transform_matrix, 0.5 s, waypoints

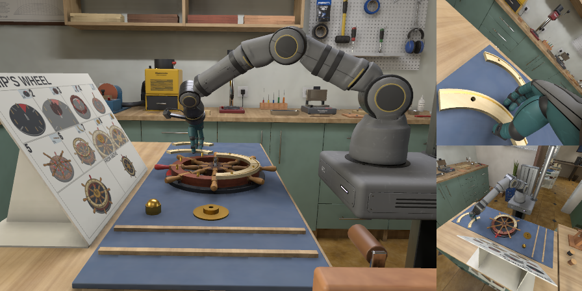R 540 -272 22, 1 0 -100, -20 -98 0, 35, tips 12 15 105, 18 63 106, 3 63 106. Base. Camera 450 808 268, 1 -98 -21, -100 -2 1
matrix: 0.979 -0.201 0.007 0.540 -0.201 -0.980 -0.001 -0.272 0.007 -0.001 -1.000 0.022; gripper: 0.035; thumb: 0.012 0.015 0.105; index: 0.018 0.063 0.106; middle: 0.003 0.063 0.106
base: 0.000 0.000 0.000

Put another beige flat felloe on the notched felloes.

matrix: 0.979 -0.205 0.009 0.540 -0.205 -0.979 0.000 -0.272 0.009 -0.002 -1.000 0.020; gripper: 0.023; thumb: 0.012 0.021 0.105; index: 0.018 0.056 0.106; middle: 0.004 0.058 0.105
base: 0.000 0.000 0.001
